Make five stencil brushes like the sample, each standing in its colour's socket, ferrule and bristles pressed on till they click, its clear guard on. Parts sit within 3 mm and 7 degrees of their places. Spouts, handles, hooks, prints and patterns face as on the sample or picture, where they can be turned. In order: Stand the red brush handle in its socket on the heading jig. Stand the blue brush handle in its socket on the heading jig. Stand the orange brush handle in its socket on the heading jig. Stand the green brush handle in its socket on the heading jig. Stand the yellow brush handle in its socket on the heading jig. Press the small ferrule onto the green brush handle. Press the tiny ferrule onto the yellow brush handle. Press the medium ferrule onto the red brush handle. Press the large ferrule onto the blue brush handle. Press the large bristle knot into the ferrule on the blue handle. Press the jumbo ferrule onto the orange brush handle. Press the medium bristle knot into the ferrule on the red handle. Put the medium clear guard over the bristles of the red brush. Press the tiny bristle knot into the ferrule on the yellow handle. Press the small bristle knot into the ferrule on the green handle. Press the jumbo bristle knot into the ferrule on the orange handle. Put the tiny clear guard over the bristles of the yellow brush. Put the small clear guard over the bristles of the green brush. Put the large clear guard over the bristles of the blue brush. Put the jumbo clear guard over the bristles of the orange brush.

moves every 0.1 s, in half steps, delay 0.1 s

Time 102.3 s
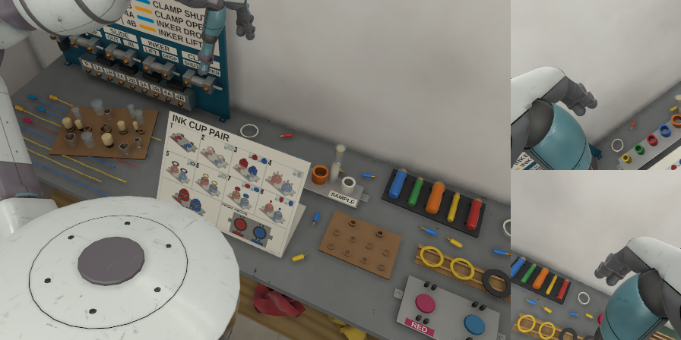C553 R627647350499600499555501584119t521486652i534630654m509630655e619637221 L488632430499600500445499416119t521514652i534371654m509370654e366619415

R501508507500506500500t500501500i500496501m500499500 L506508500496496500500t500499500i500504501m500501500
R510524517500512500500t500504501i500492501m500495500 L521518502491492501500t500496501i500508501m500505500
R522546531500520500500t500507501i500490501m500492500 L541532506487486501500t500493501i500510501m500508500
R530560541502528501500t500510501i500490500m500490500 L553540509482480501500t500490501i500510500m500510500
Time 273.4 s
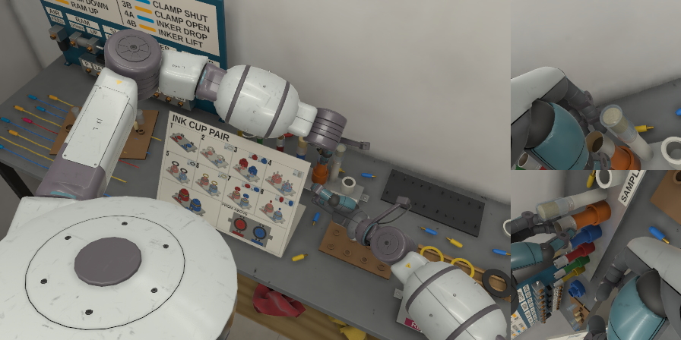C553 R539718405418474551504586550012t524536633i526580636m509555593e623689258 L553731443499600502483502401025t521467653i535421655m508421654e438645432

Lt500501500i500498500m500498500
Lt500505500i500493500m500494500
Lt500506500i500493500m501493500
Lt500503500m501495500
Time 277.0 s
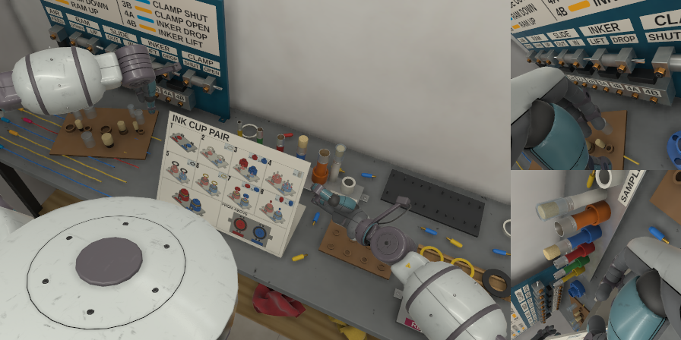C553 R539718405418474551504586550012t524536633i526580636m509555593e623689258 L419719481500600499546499411037t521471653i533413655m509413654e331657397

L399544529500486500500
L409552527500488500500
L421562523502490501500
L444572515502492501500
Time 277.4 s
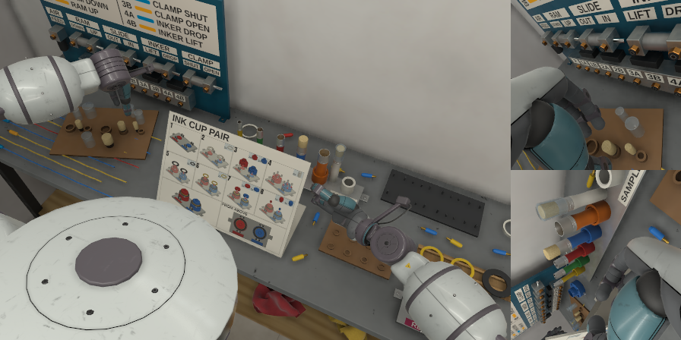C553 R539718405418474551504586550012t524536633i526580636m509555593e623689258 L399729486500600499555499416037t521471653i533413655m509413654e324661390

L466578509500494500500
L484566506
L495548502
L500524500
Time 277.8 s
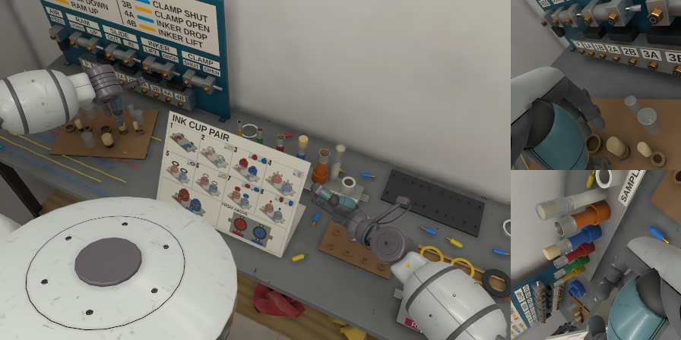C553 R539718405418474551504586550012t524536633i526580636m509555593e623689258 L392744488500600499557499418037t521471653i533413655m509413654e325662390

L501508498
hold
hold
L502506510i500502500
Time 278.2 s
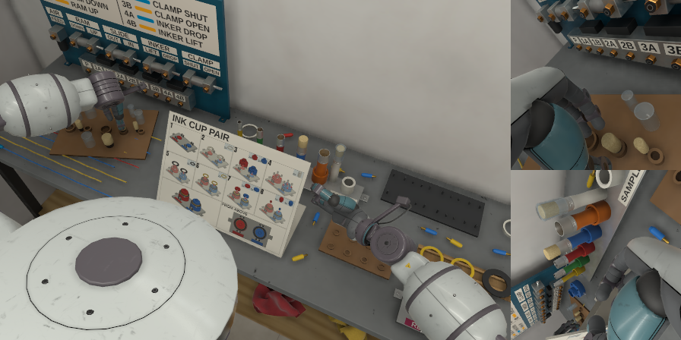C553 R539718405418474551504586550012t524536633i526580636m509555593e623689258 L392745488500600499557499418037t521471653i533413655m509413654e325662390

L505512519t500496500i500504500m500504500
L506522518
L504528510t500500501i500501500m501500500
L501530503t500497499i500503499m500501499
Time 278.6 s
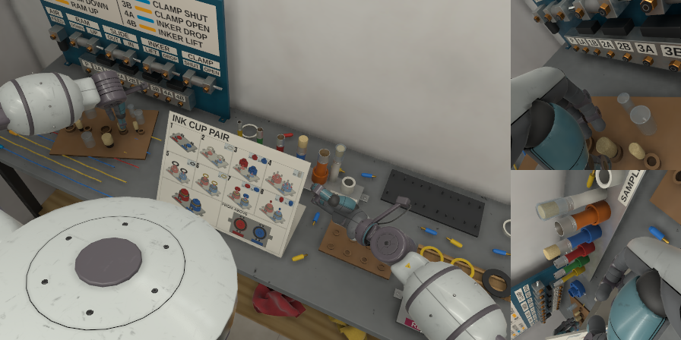C553 R539718405418474551504586550012t524536633i526580636m509555593e623689258 L393749491500600499557499418031t522468653i533417655m509417654e327662393

L500526500t500499500i500501500m500501500
L500516500i500501500m500500501
Lt500497500i500502500m500501500
Lt500500501i500499500m500501500
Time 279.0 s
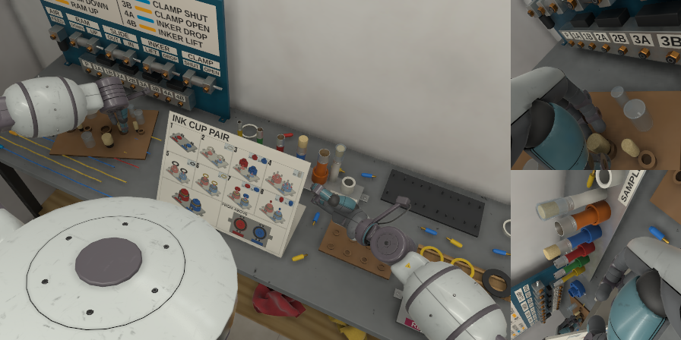C553 R539718405418474551504586550012t524536633i526580636m509555593e623689258 L393753491500600499557499418029t522467653i533418655m509416655e328662394

hold
Lt500499500i500501500m500501500
Lt500495499i500505500m500504500
Lt500494499m500505500
Lt500495500i500505500
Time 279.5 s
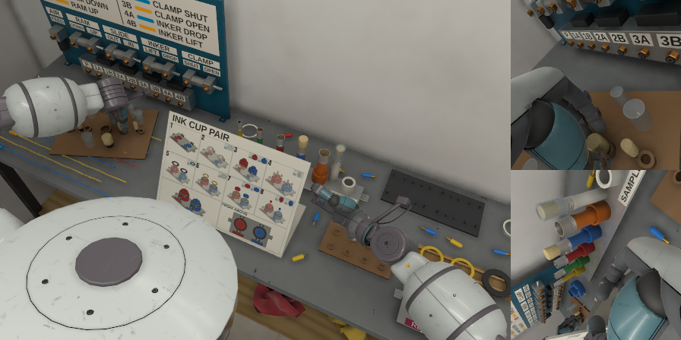C553 R539718405418474551504586550012t524536633i526580636m509555593e623689258 L393753491500600499557499418023t522464653i533421655m509420654e328662394

Li500505500m500505500
Lt499500500i500505500m500505500
Lt500502500i500500499m500505500
Lt500496499i500501499m500500499
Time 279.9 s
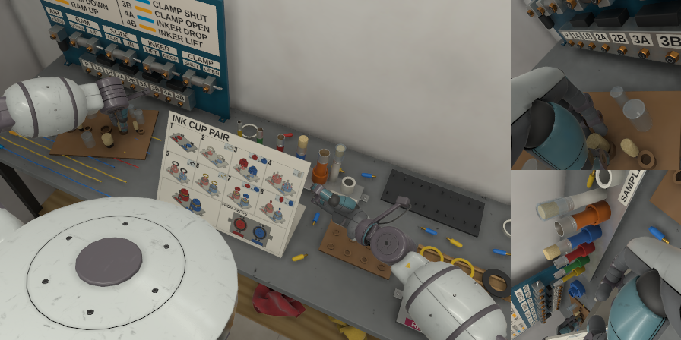C553 R539718405418474551504586550012t524536633i526580636m509555593e623689258 L393753491500600499557499418017t521463653i534426655m509425655e328662394

Lt501490498i500502499m500500499
Lt501492498m500499499
L500498500i499504499m500502499
L500486500
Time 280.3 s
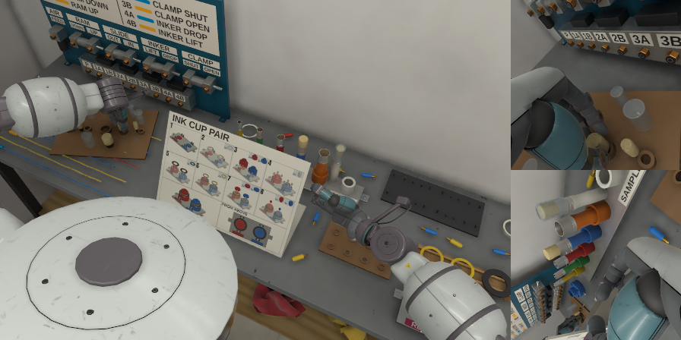C553 R539718405418474551504586550012t524536633i526580636m509555593e623689258 L393753491500600499557499418015t522460653i534425655m509423654e328662394

L500468500
L500442500t501494499
L503422499
L510412496500502500500
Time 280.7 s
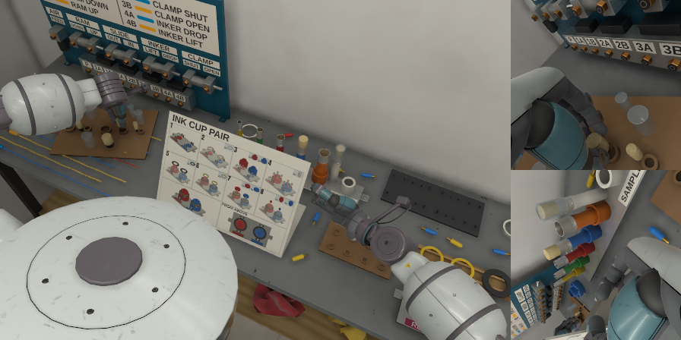C553 R539718405418474551504586550012t524536633i526580636m509555593e623689258 L393742491500600500557500418015t522460653i534425654m509424654e326662392

L523414492499506502500t501493498i499505499m499503499
L547426487499512502500t501492498
L570444484500516500500m500504499
L590462477500518500500t501492498
